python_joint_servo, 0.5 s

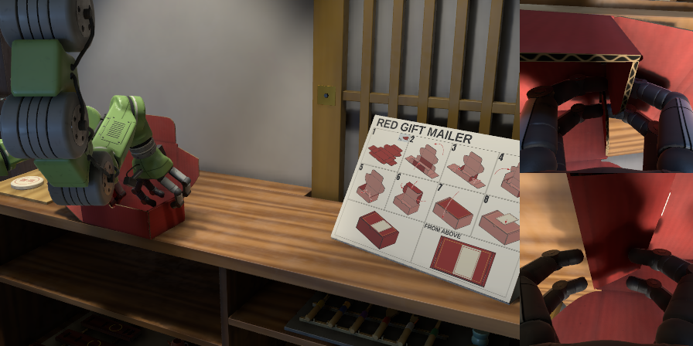R joints -25 -20 52 74 20 -109 -32, 502 -71 57, 35 -12 -93, 1 99 -13, 46, tips 18 -31 131, 18 31 130, -18 31 130, -18 -31 130. L joints -17 -22 49 74 21 -106 -39, 489 128 17, 28 13 -95, -3 99 13, 0, tips 18 9 129, 18 -6 128, -18 -10 130, -18 5 130. Torso joints 759. Base. Camera -592 -930 572, 83 46 -31, 48 -88 -2
right.servo_j([-0.439, -0.341, 0.903, 1.285, 0.352, -1.908, -0.562])
right.gripper.move(0.046)
right.move_thumb(0.018, -0.031, 0.131)
right.move_index(0.018, 0.031, 0.130)
right.move_middle(-0.018, 0.031, 0.130)
right.move_ring(-0.018, -0.031, 0.130)
left.servo_j([-0.298, -0.379, 0.851, 1.288, 0.373, -1.847, -0.688])
left.gripper.move(0.000)
left.move_thumb(0.018, 0.009, 0.129)
left.move_index(0.018, -0.006, 0.128)
left.move_middle(-0.018, -0.010, 0.130)
left.move_ring(-0.018, 0.005, 0.130)
torso.move(0.759)
base.move(0.000, 0.000, 0.000)

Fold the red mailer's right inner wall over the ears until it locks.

right.servo_j([-0.434, -0.431, 0.784, 1.406, 0.152, -1.559, -0.672])
right.gripper.move(0.029)
right.move_thumb(0.018, -0.024, 0.129)
right.move_index(0.018, 0.021, 0.128)
right.move_middle(-0.018, 0.021, 0.129)
right.move_ring(-0.018, -0.021, 0.129)
left.servo_j([-0.293, -0.347, 0.861, 1.242, 0.409, -1.902, -0.670])
left.move_thumb(0.018, -0.004, 0.119)
left.move_index(0.017, 0.010, 0.119)
left.move_middle(-0.019, 0.009, 0.116)
left.move_ring(-0.019, -0.015, 0.114)
